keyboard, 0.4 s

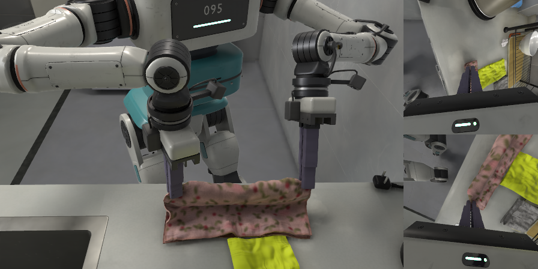R -42 472 414, 0 100 0, 40 0 -92, 3. L 217 473 439, 1 84 -54, 2 -54 -84, 3. Camera 551, 1 63 78, 100 -2 0

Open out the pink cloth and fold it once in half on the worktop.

R> f43 w40 x3 L> a1 f42 w37 i4 x3
